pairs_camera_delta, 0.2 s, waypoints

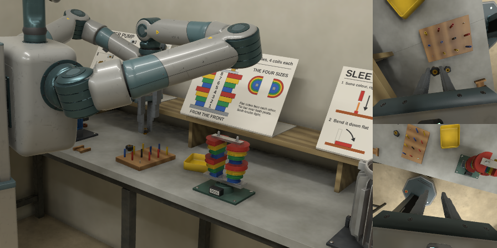R -119 -38 1636, -5 95 29, 85 19 -49, 43. L -161 19 2035, -5 95 29, -76 16 -63, 30. Base. Camera 707, 5 -96 -29

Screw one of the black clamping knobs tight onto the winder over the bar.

R: position x=+12 y=+6 z=-15 rotation rx=-0.2 ry=+0.0 rz=-0.1 | L: position x=+48 y=-12 z=-68 rotation rx=-0.4 ry=+1.4 rz=+0.3 grip=-28 | base forward=+0 left=+0 turn_left=+0.0
